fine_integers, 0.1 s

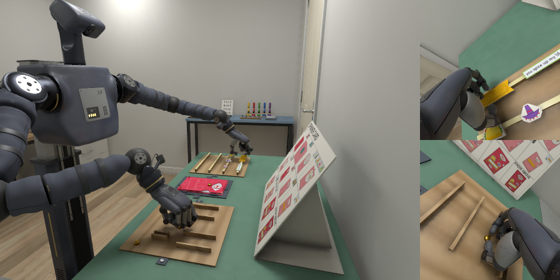R 518 -172 3, 0 0 -100, 100 7 0, 7, tips 17 31 106, 18 63 108, 6 43 74, -10 40 66, -21 39 59. L 572 444 28, 2 0 -100, -100 -7 -2, 19, tips 17 -24 106, 17 -71 107, 6 -43 74, -10 -41 66, -22 -39 60. Camera 798 -727 412, -31 92 -24, 95 31 -2
51796,-17173,337,-21379,-23008,24,713,1739,3095,10640,1792,6286,10783,636,4329,7406,-989,4048,6618,-2118,3912,5936,57177,44364,2785,-22875,21373,-244,1864,1707,-2351,10647,1697,-7088,10746,646,-4341,7407,-1013,-4050,6629,-2153,-3930,5966

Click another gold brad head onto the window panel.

51808,-17167,-75,-21391,-23008,24,51,1739,3595,10640,1792,5786,10783,634,4337,7471,-993,4055,6615,-2089,3904,5941,57163,44380,2780,-22875,21372,-246,1860,1687,-2376,10647,1700,-7094,10742,648,-4343,7417,-1018,-4050,6631,-2105,-3932,5946
